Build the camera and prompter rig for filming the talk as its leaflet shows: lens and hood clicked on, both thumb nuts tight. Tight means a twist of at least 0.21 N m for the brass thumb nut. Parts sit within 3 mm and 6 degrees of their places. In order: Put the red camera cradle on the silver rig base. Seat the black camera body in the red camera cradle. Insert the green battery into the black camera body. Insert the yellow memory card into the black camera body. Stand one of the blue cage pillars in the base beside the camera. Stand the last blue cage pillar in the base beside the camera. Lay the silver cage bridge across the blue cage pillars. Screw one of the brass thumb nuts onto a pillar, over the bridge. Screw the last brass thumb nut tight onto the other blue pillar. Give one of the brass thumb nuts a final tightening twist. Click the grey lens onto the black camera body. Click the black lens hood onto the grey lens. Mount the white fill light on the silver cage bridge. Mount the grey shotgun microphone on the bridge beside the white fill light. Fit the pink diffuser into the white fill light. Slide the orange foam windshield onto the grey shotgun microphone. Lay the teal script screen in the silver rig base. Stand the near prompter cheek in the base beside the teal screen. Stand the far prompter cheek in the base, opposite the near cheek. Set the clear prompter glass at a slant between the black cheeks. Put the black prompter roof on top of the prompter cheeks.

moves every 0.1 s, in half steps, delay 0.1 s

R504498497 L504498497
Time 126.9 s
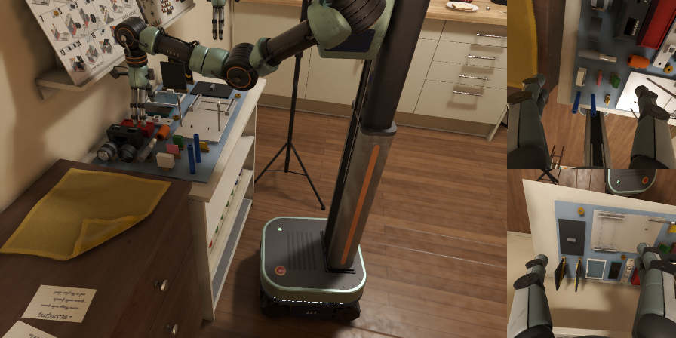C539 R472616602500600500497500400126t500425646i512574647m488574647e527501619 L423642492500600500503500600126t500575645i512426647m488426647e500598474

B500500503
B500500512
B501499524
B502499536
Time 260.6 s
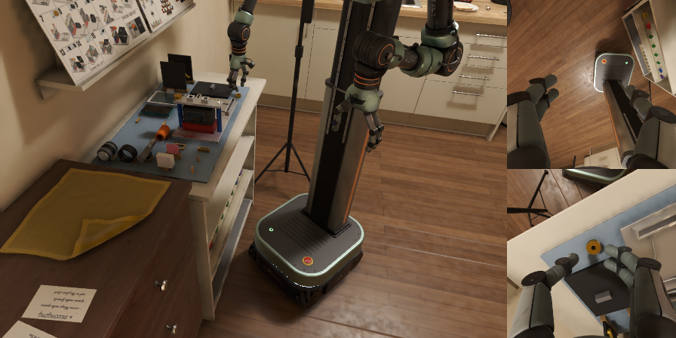C539 R490681613499600500443500418037t500473645i512526647m488526646e519555643 L573633449500600500434500575100t500560646i512442647m488442647e635595493

hold
hold
hold
R499514497
R499528497498498499500
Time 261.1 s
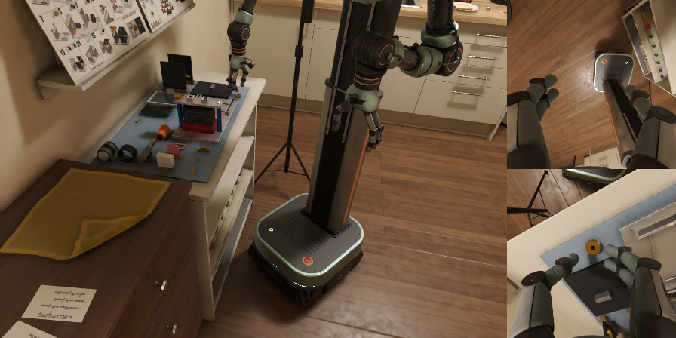C539 R489681613499600500443500418037t500473645i512526647m488526646e520556643 L573633449500600500434500575100t500560646i512442647m488442647e635595493

R499534497
R501534498t500504500i500495500m500496500
R501530498t500505500
R501522498i500494500m500496500
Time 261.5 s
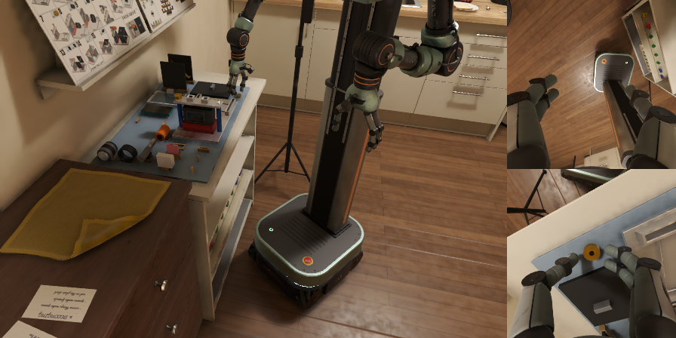C539 R489687613500600499444499417035t500473645i512526647m488526646e524563639 L573633449500600500434500575100t500560646i512442647m488442647e635595493

R501512498t500505500i500494500m500496500
Rt500505500m500496500
R502500501m500496500
Rt500506498i500494498m500496499
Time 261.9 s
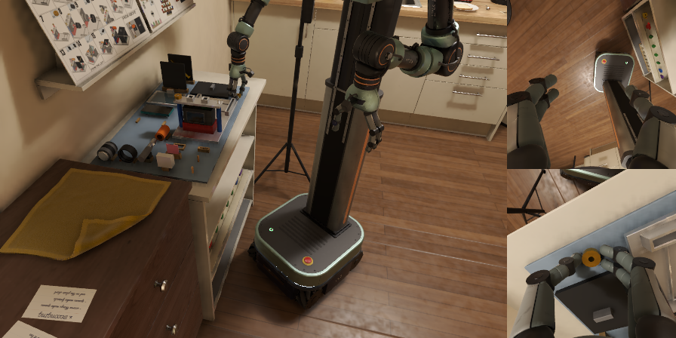C539 R489691612500600499444499417024t500479645i512519647m488521646e526566637 L573633449500600500434500575100t500560646i512442647m488442647e635595493

Rt500514495i500488496m500490497
R500498500t500518492i500485494m500487495
R500490500t500515494i500488496m500489496
R500482500t500513495
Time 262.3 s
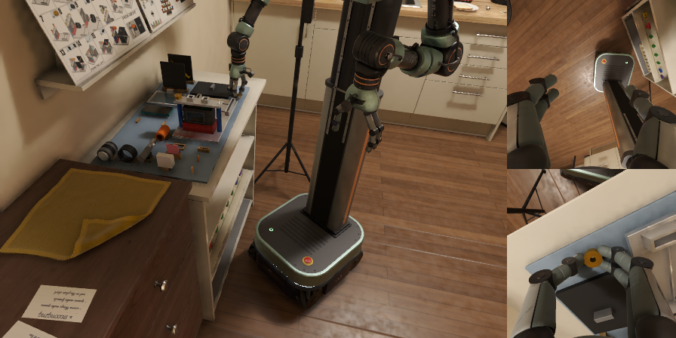C539 R489691612500600499444500417017t500483645i512517646m488517646e526566637 L573633449500600500434500575100t500560646i512442647m488442647e635595493

R501480498t500511496i500489497m500491497
R501482498i500490497
Rt500510496m500492498
Rt500509497i500491497m500493498
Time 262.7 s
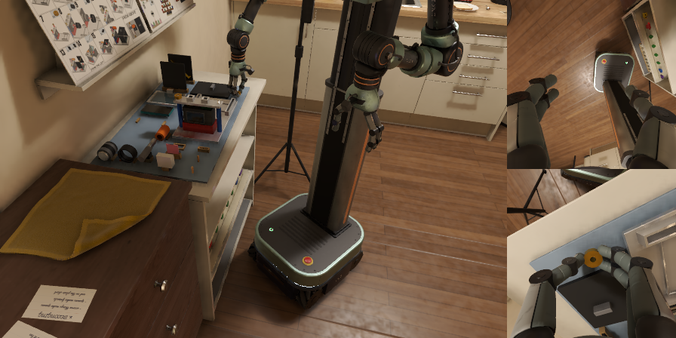C539 R489687613500600500444500417017t500483645i512517646m488517646e524562639 L573633449500600500434500575100t500560646i512442647m488442647e635595493

Ri500492497
Rt500508497m500494498
R500496496t500507498i500493498
R495486484500488500500i500494498m500495499
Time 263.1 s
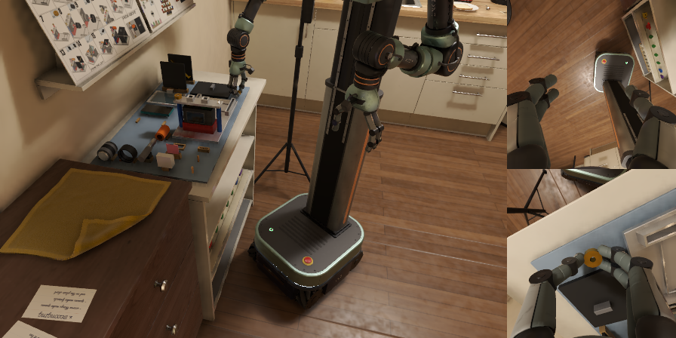C539 R489687613500600500444500417018t500482645i512517646m488517646e524562640 L573633449500600500434500575100t500560646i512442647m488442647e635595493

R491474467500474500500t500506498
R487460445500452500500m500496499
R483448428503432499500t500505498i500495499
R482442419503416499500i500496499m500497499
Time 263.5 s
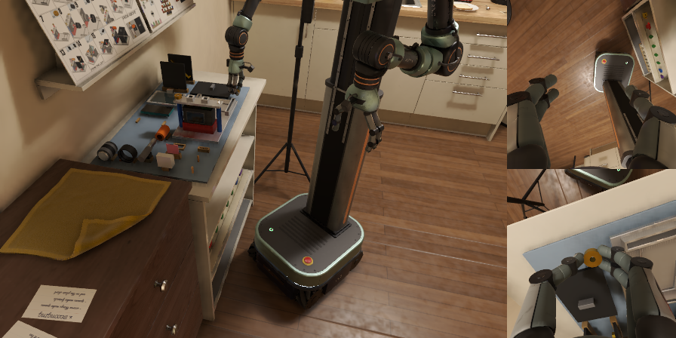C539 R487681604500600500468500405018t500482645i512517646m488517646e520560641 L573633449500600500434500575100t500560646i512442647m488442647e635595493

R484442418500408500500t500504499
R486444419500406500500m500498499
R489448422501406498500i500496499
R490450423501404498500i500497499
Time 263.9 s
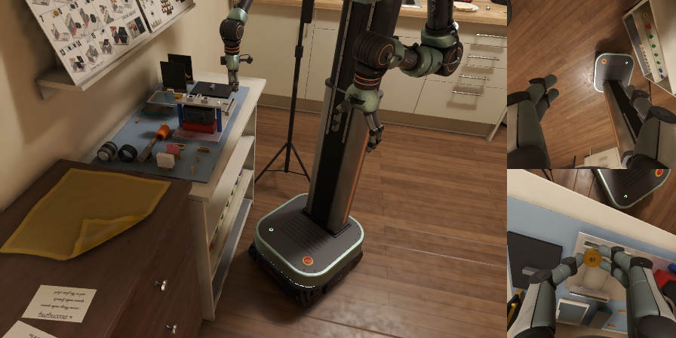C539 R484670589500600501526501403019t500481645i512517647m488518646e517561640 L573633449500600500434500575100t500560646i512442647m488442647e635595493

R489452425501404498500
R490454423501404498500t500504499
R491458422501406498500
R490460423500410500500
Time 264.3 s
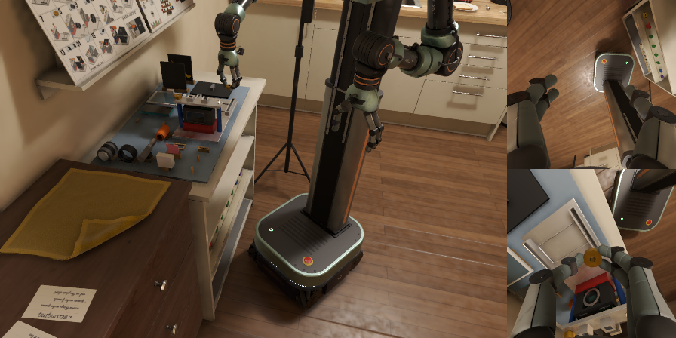C539 R481658570500600502588501452019t500481646i512517647m488518646e520574631 L573633449500600500434500575100t500560646i512442647m488442647e635595493

R489464422499414497500t500503499
R486470419501414498500m500498500
R483478419501420498500i500497499
R480488418501426498500m500499500
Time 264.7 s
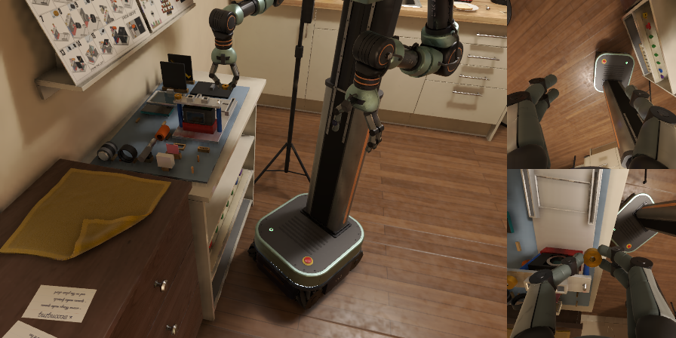C539 R478652553500600502599499513019t500481646i512517647m488518646e526590613 L573633449500600500434500575100t500560646i512442647m488442647e635595493

R476498420501436498500i500498499
R481506441500456500500t500502499
R487508463500472500500
R494504485500486500500
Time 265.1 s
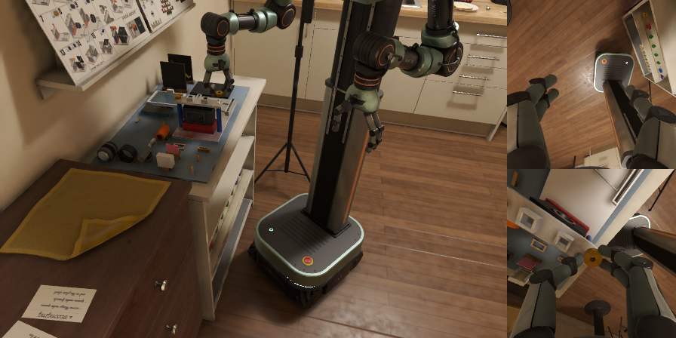C539 R474652539501600503586498551020t500481645i512517647m488518647e529599593 L573634448500600500434500575100t500560646i512442647m488442647e635595493

R499500497t500504499i500497499m500498499
Rt500505498i500496499m500496499
Rt500506498i500495499
hold
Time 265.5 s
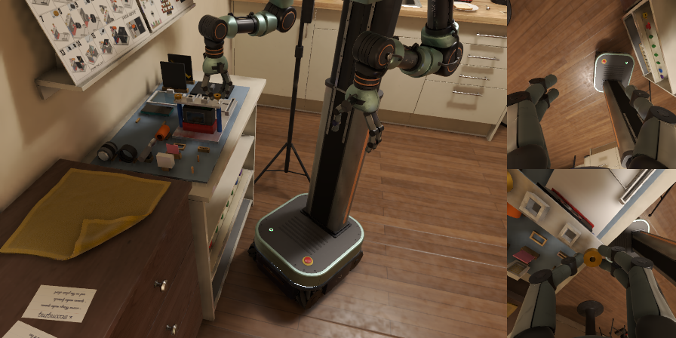C539 R473652537501600503584498555019t500481645i512517647m488518646e529599592 L573633448500600500434500575100t500560646i512442647m488442647e635595493

hold
hold
Rt500504499i500496499
R503498504m500497499
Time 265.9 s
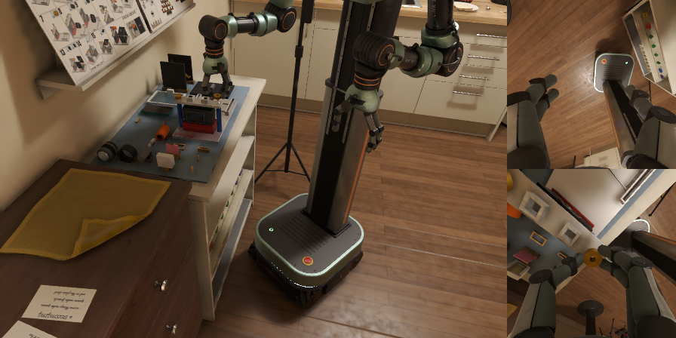C539 R473652537501600503584498554019t500482645i512517647m488518646e529599592 L573634448500600500434500575100t500560646i512442647m488442647e635595493

hold
R501498503t500503499i500497499m500498499
hold
Ri500498499
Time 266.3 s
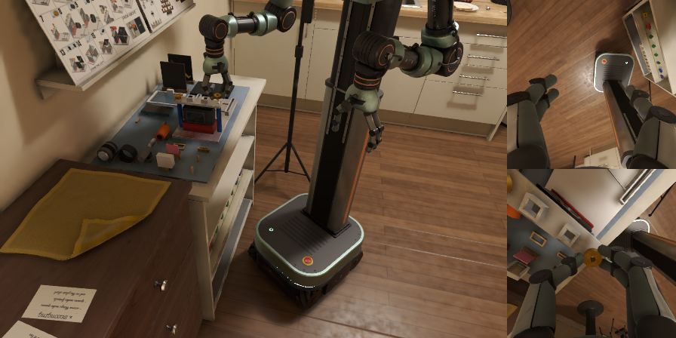C539 R473652538501600503584498554019t500481645i512517647m488518646e529599593 L573634448500600500434500575100t500560646i512442647m488442647e635595493

R500500500
R503508499i500497499
R503516499497498501500t500504499i500496499m500497499
R503518499t500505498
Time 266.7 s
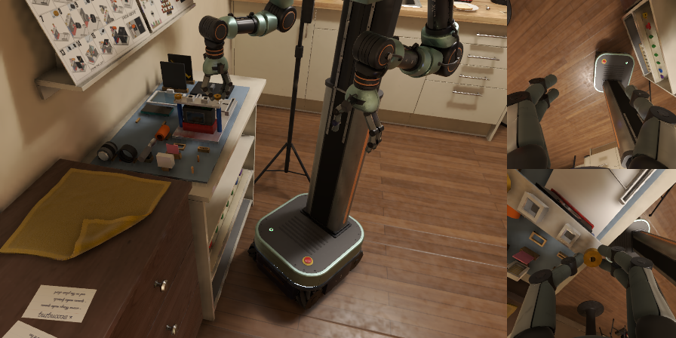C539 R474654537500600502584499555019t500481645i512517647m488518646e529599593 L573634448500600500434500575100t500560646i512442647m488442647e635595493

R502516501i500495499
R500508500
Rm500496499
Rt500505498
Ri500494498m500495498
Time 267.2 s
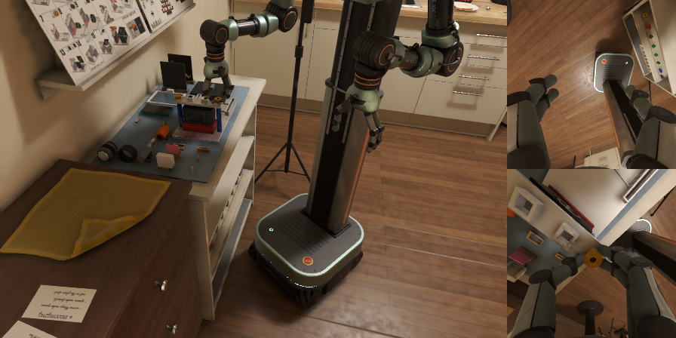C539 R474656537500600502583499555018t500482645i512517647m488518646e530599593 L574634448500600500434500575100t500560646i512442647m488442647e635595493

hold
Rt500506499m500494499
R500502500500504500500t500508497i500492497m500493498
R500502500500524500500t500509497
R499502502500550500500t500508498i500493498
R499500502500578500500t500507498m500494498
R499500502500600500500t500506498i500494498
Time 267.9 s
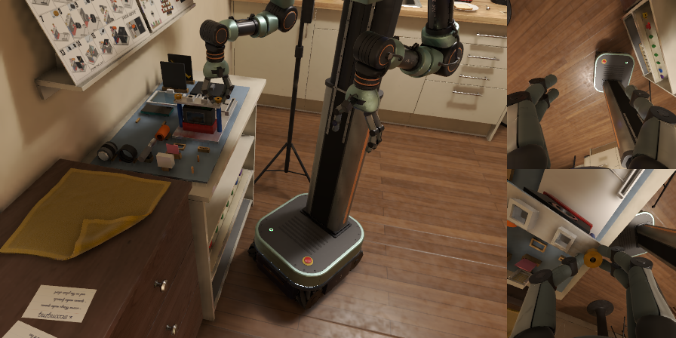C539 R474656537501600502592499539017t500483645i512517646m488517646e530599593 L574634448500600500434500575100t500560646i512442647m488442647e635595493

R501502503500614500500t500505498m500495499
R502502501498616499500i500495499m500496499
R502502501498616499500
R500502500500616500500
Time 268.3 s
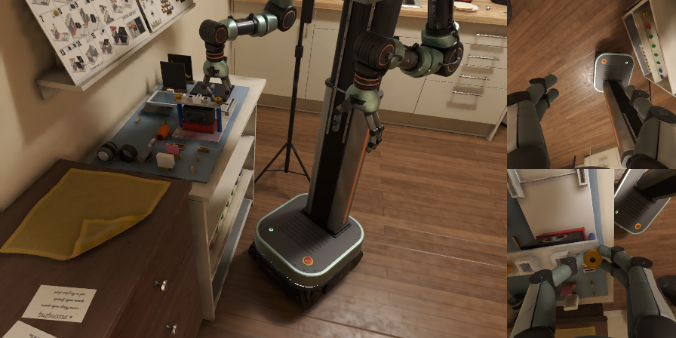C539 R474656538502600500592499462018t500482645i512517646m488517646e529598594 L574634448500600500434500575100t500560646i512442647m488442647e635595493

R500500500500616500500m500496499
R500500500500618500500
R501502498500618500500
R501502498500618500500
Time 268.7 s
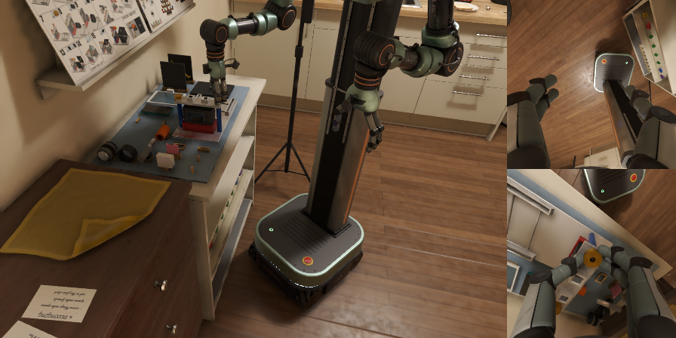C539 R474656538501600499522499402018t500482645i512517647m488517646e529598595 L574634448500600500434500575100t500560646i512442647m488442647e635595493

R501502498498620499500
R501502498498618499500
R501502498500616500500
R501502498500618500500
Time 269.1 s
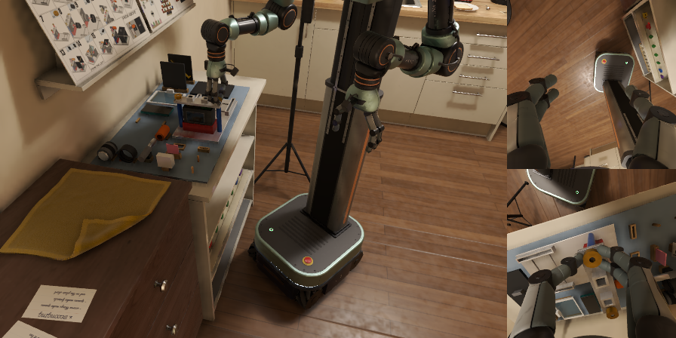C539 R474656538500600498448498415018t500481645i512516647m488517646e530598596 L574633448500600500434500575100t500560646i512442647m488442647e635595493

R499500497500618500500
R499502497500620500500
R499502497500616500500
R498500499500618500500
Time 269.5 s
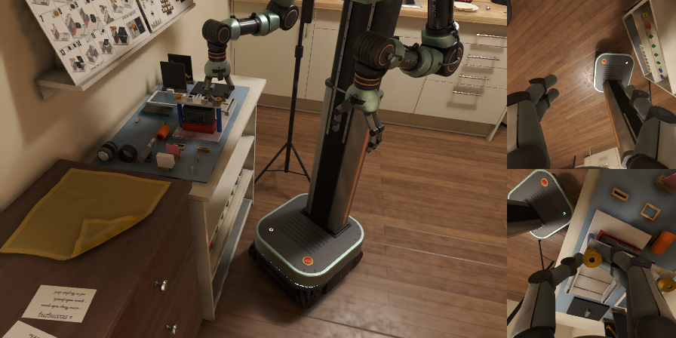C539 R475656537499600499400498495018t500481645i512516647m488517646e531598594 L574633448500600500434500575100t500560646i512442647m488442647e635595493

R498502499500618500500
R498502499500618500500
R498500499500616500500
R498502499500616500500
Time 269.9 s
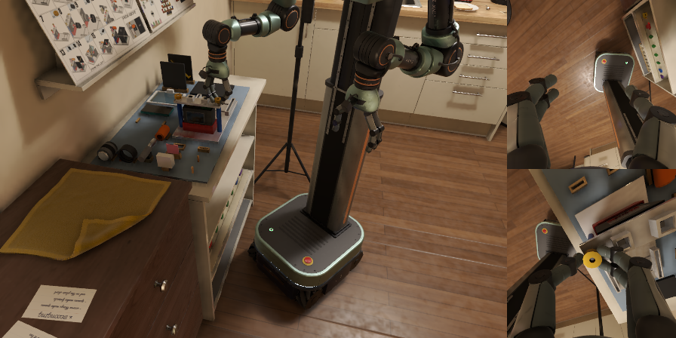C539 R474656537498600500424499565018t500481645i512516647m488517646e532598593 L574634448500600500434500575100t500560646i512442647m488442647e635595493

R498502499500618500500
R497500501500620500500
R497500501500618500500
R497502501500612500500
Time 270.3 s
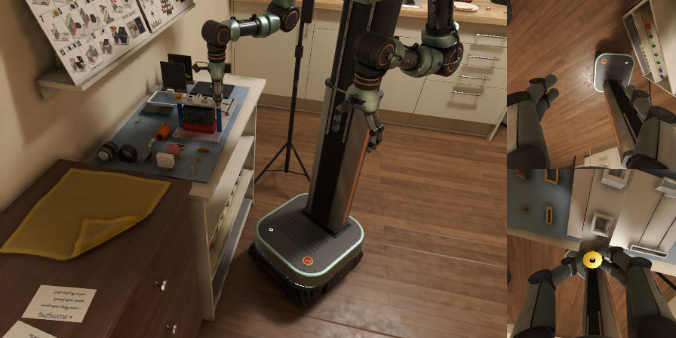C539 R474656537499600501500499600018t500482645i512516647m488517646e531599592 L574633448500600500434500575100t500560646i512442647m488442647e635595493

R497502501500572500500
R500500500500530500500
hold
hold
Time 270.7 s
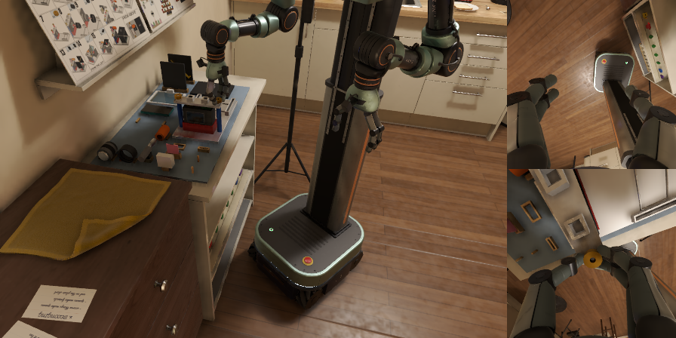C539 R474656537500600502552499585018t500482645i512516647m488517646e530599592 L574633448500600500434500575100t500560646i512442647m488442647e635595493

Rt500504499i500496499m500497499
R500500500t500501500i500499500m500499500
R500498500t500499500i500501500m500501500
R500494500500496500500t500498500i500502500m500502500
R500482500498476499500t500497500i500503500m500503500
R501470498496450500500
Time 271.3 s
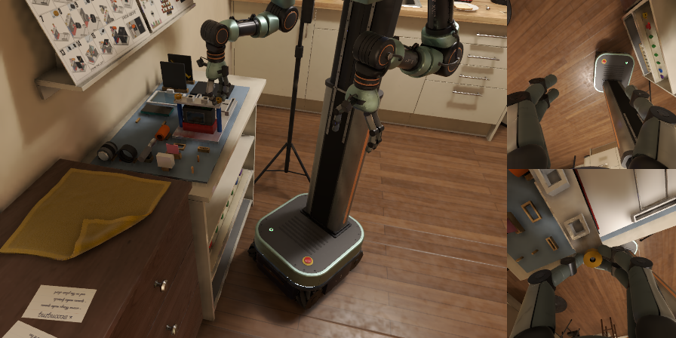C539 R474656537500600502552499586021t500480645i512518647m488519646e530599592 L573634448500600500434500575100t500560646i512442647m488442647e635595493

R503476499496420500500t500499500
R504490500500394500500i500503500
R504498500500384500500t500499500
R504500500500384500500
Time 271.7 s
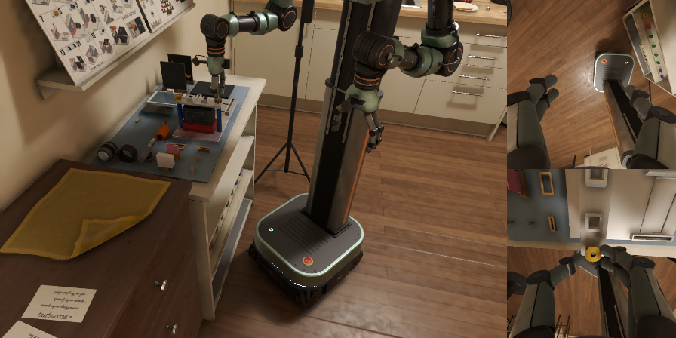C539 R474652537500600500488500599026t500478645i512521647m488521646e530598594 L573633448500600500434500575100t500560646i512442647m488442647e635595493

R503500502500384500500i500500499
R503500504500384500500
R501498503500382500500
R501498503500380500500
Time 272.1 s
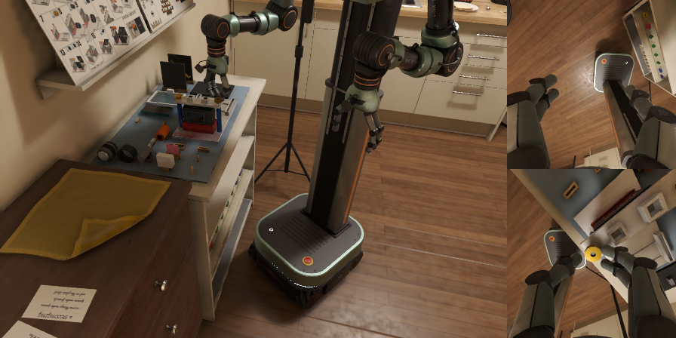C539 R475652537500600500424500565027t500477645i512521646m488521646e530598594 L573634448500600500434500575100t500560646i512442647m488442647e635595493

R501498503500382500500
R501500503500384500500
R501500503500382500500
R501498503500382500500
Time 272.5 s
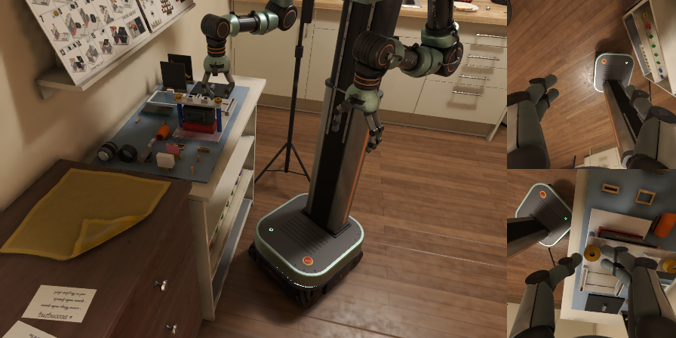C539 R475652538500600500401500484027t500477645i512521646m488521646e530598595 L573634448500600500434500575100t500560646i512442647m488442647e635595493

R501498503500382500500
R499500502500382500500
R499500502500382500500
R499498502500384500500
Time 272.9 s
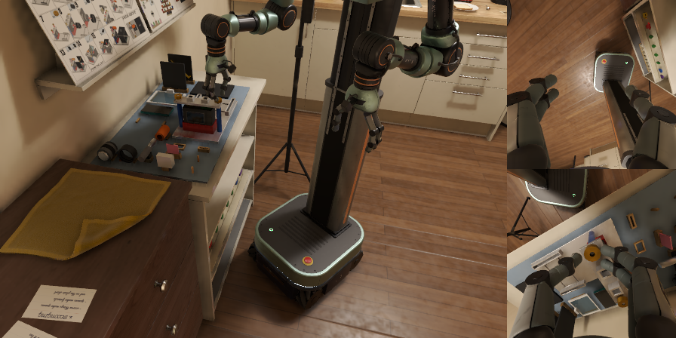C539 R474652538500600500449500414027t500477645i512521646m488521646e529598595 L573634448500600500434500575100t500560646i512442647m488442647e635595493

R500498500500384500500
R498498499499382502500
R498498499499384502500
R500498500500382500500
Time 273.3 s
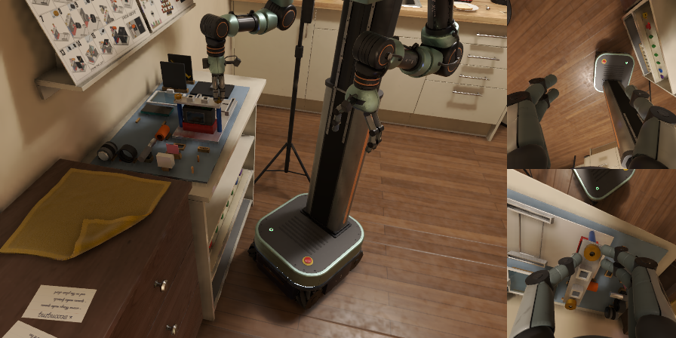C539 R474652538500600500542500409027t500477645i512521646m488521646e529598595 L573634448500600500434500575100t500560646i512442647m488442647e635595493

R500500500500382500500
R501500498500380500500
R501498498502382501500
R501498498502384501500
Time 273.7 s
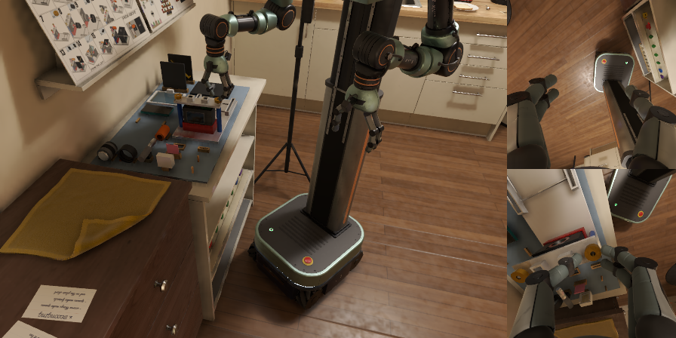C539 R474652538500600500593500463027t500477645i512521646m488521646e528598595 L573634448500600500434500575100t500560646i512442647m488442647e635595493

R501498498500384500500
R501502498500388500500t500504500i500497500m500496500
R500514500500430500500t500504499m500497499
R502524501t500515495i500489497m500489497
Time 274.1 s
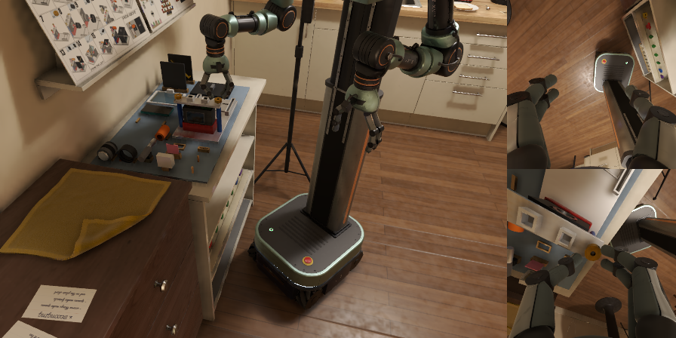C539 R474653537500600500586500551024t500479645i512520646m488520646e529598594 L573634448500600500434500575100t500560646i512442647m488442647e635595493

R502518501t500502500i500499500m500499500
R500508500499504502500t500502500i500498500m500497500
R500506500500524500500t500503499i500497499m500496499
R499504502500550500500t500506498m500494498
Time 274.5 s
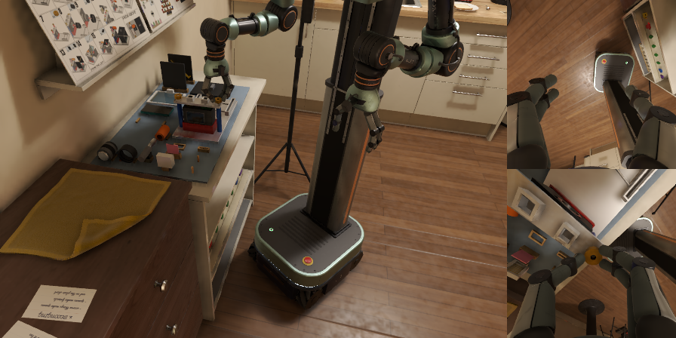C539 R474655537500600500584500554021t500481645i512519646m488519646e530598593 L574634448500600500434500575100t500560646i512442647m488442647e635595493

R499500502500582500500t500507498i500495499m500493498
R501498503500604500500t500507498i500495499m500493498
R502498501500614500500t500507498i500494499m500492498
R502500501499618502500t500508497i500494498
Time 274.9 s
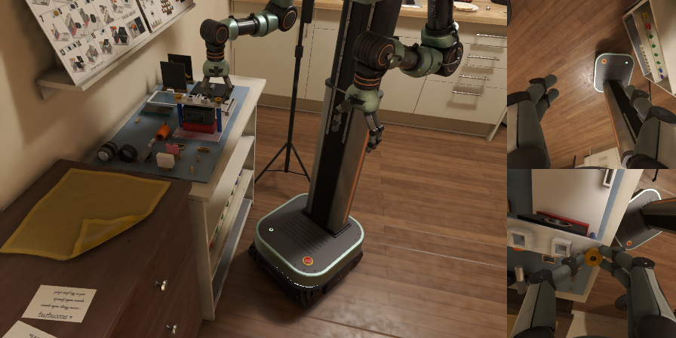C539 R474656538500600500600500492018t500482645i512518646m488518646e530598594 L573634448500600500434500575100t500560646i512442647m488442647e635595493

R502500501499618502500t500510496i500494498m500492497
R502500501498616499500i500493498m500492497
R502500501498616499500t500511496m500491497
R502500501500618500500t500512495i500492498
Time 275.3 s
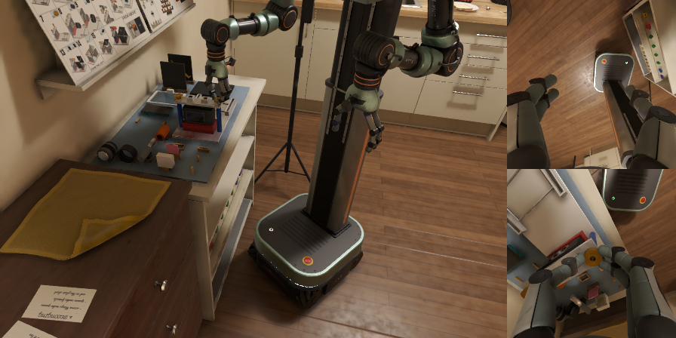C539 R474656538500600500567500426018t500482645i512517646m488517646e530598595 L573633448500600500434500575100t500560646i512442647m488442647e635595493

R503498499500618500500t500513495m500490497
R503498499500618500500t500512495m500491497
R503500499500616500500i500493497
R503500499500616500500t500511496i500494498m500492497
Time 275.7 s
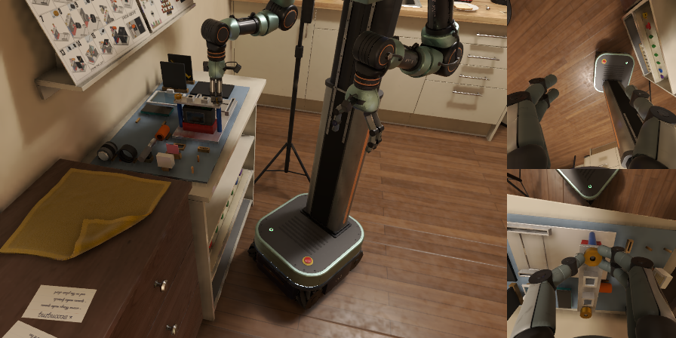C539 R474656538500600500475500403017t500482645i512517646m488517646e530598594 L573633448500600500434500575100t500560646i512442647m488442647e635595493

R503500499500618500500t500510496
R501500498500616500500i500495498
R501500498500618500500
R501500498500620500500
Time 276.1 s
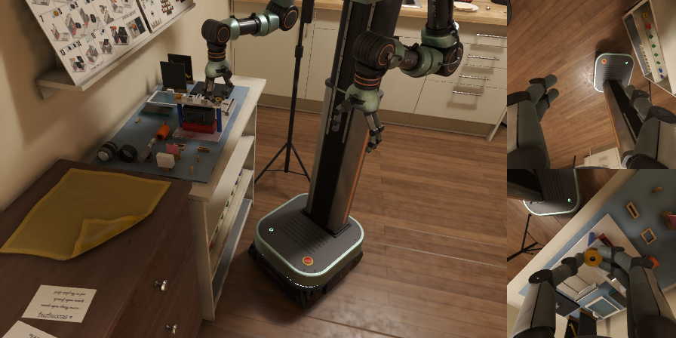C539 R475656538500600500416500446018t500482645i512517646m488517646e531598594 L573633448500600500434500575100t500560646i512442647m488442647e635595493

R501500498500618500500t500511495i500494498
R501500498500616500500t500512495i500493498m500491497
R499498497500616500500t500513495m500490497
R499498497500616500500i500492498
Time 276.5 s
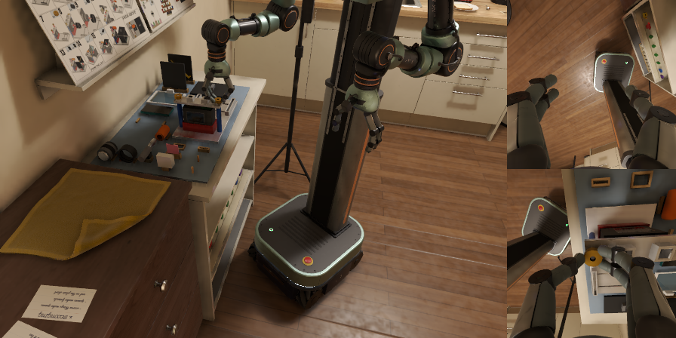C539 R475656537500600500405500530017t500483644i512517646m488517646e531598594 L573634448500600500434500575100t500560646i512442647m488442647e635595493

R499500497499616502500m500489496
R498500499499616502500
R498498499500616500500
R498500499500618500500
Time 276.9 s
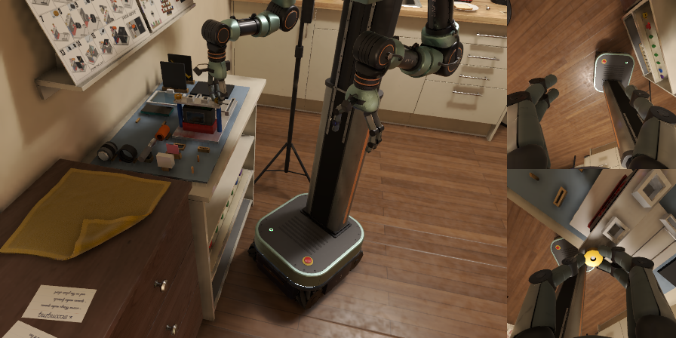C539 R475656537499600500460500592017t500483644i512517646m488517646e531599593 L573633448500600500434500575100t500560646i512442647m488442647e635595493

R498500499500618500500t500511496i500493498m500490497
R497500501498608499500
R500500500498570499500t500510496m500491497
hold
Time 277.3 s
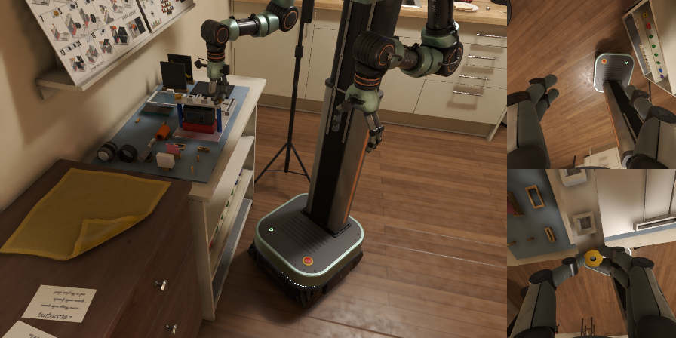C539 R474656537500600500542500591017t500483644i512517646m488517646e530599593 L573634448500600500434500575100t500560646i512442647m488442647e635595493

R500500500500504500500t500509497i500494498
hold
Rt500507498i500495499m500493498
R500498500t500502499i500498499m500498499
Rt500499500i500501500m500501500
R500496500t500498500i500502500m500502500
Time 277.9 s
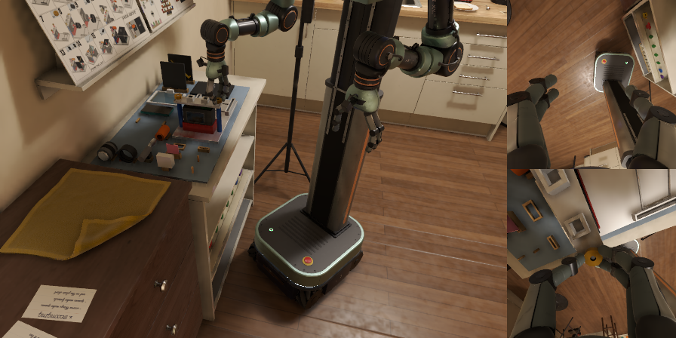C539 R474656537500600500552500585020t500482645i512518646m488519646e530599593 L573634448500600500434500575100t500560646i512442647m488442647e635595493

R500492500500496500500t500498500i500502500m500502500
R503484499500476500500
R503478499500450500500
R503484502500420500500
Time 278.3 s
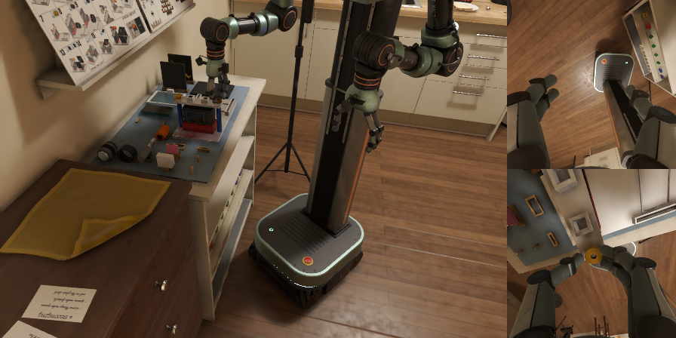C539 R474653537500600500536500593023t500480645i512520646m488521646e530598594 L573634448500600500434500575100t500560646i512442647m488442647e635595493

R502492501500396500500t500499500i500501500
R503498502500384500500t500498500m500501500
R503500502500382500500i500501500
R503500502500384500500
